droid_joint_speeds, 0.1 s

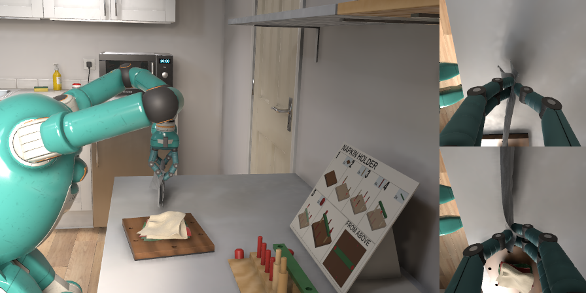R joints 133 49 -86 110 109 -82 90, 422 -18 119, -3 1 -100, 100 -4 -3, 0, tips 0 -9 145, 12 5 146, -12 4 146. L joints 134 75 -94 120 -70 81 68, 432 173 119, -4 0 -100, 100 -3 -4, 0, tips 0 8 145, 12 -6 146, -12 -10 146. Torso joints 358. Base. Camera 305 -1546 559, 19 96 -22, 98 -18 3

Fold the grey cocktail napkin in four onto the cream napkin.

[-0.12, -0.05, -0.01, -0.28, 0.08, -0.05, -0.25, 1.00, 0.000, 0.000, 0.000, 0.000, 0.000, 0.000, 0.000, 0.000, 0.000, -0.11, -0.12, -0.02, -0.30, 0.09, 0.05, -0.21, 1.00, 0.000, 0.000, 0.000, 0.000, 0.000, 0.000, 0.000, 0.000, 0.000, 0.000, 0.000, 0.000, 0.00]
